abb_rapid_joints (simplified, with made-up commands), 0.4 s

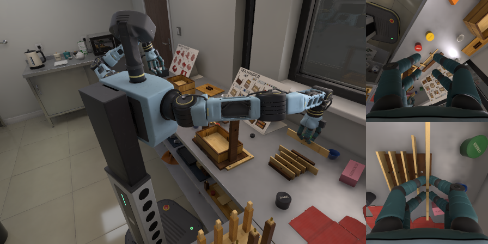R joints 100 61 -119 52 107 -77 8, 516 -550 129, 1 0 -100, 94 -34 1, 0, tips 19 -6 130, 19 9 130, -19 8 130, -19 -7 130. L joints 89 79 -58 118 -75 100 61, 411 297 344, 23 -18 -96, 93 32 16, 22, tips 19 19 131, 19 -19 131, -19 -19 131, -19 19 131. Torso joints 725. Base. Camera -381 -669 753, 59 60 -54, 67 -74 -9
T_ROB_R: MoveAbsJ [100.3,60.8,-118.8,52.2,106.5,-77.2,8.4], v10, fine, tool0;
T_ROB_R: g_MoveTo 0.0;
T_ROB_R: Set_thumb [18.6,-6.5,129.7];
T_ROB_R: Set_index [18.6,8.6,130.2];
T_ROB_R: Set_middle [-18.6,8.4,130.1];
T_ROB_R: Set_ring [-18.6,-6.8,129.9];
T_ROB_L: MoveAbsJ [89.4,79.0,-57.7,118.5,-75.2,100.5,61.0], v10, fine, tool0;
T_ROB_L: g_MoveTo 21.8;
T_ROB_L: Set_thumb [18.7,19.2,131.3];
T_ROB_L: Set_index [18.6,-18.8,130.8];
T_ROB_L: Set_middle [-18.6,-18.8,131.1];
T_ROB_L: Set_ring [-18.6,18.8,131.3];
Set_torso [724.9];
Set_base [0.0,0.0,0.0];

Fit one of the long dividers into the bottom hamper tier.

T_ROB_R: MoveAbsJ [102.9,61.0,-118.3,52.4,105.6,-80.4,8.7], v60, fine, tool0;
T_ROB_R: Set_thumb [18.6,18.4,113.8];
T_ROB_R: Set_index [18.6,-28.6,100.7];
T_ROB_R: Set_middle [-18.6,-28.6,100.7];
T_ROB_R: Set_ring [-18.6,28.1,101.6];
T_ROB_L: MoveAbsJ [89.4,79.0,-57.8,118.5,-75.2,100.4,61.0], v10, fine, tool0;
T_ROB_L: g_MoveTo 22.0;
T_ROB_L: Set_index [18.6,-18.8,130.7];
T_ROB_L: Set_middle [-18.6,-18.8,131.2];
T_ROB_L: Set_ring [-18.6,19.6,131.3];
Set_base [0.1,-0.1,0.0];
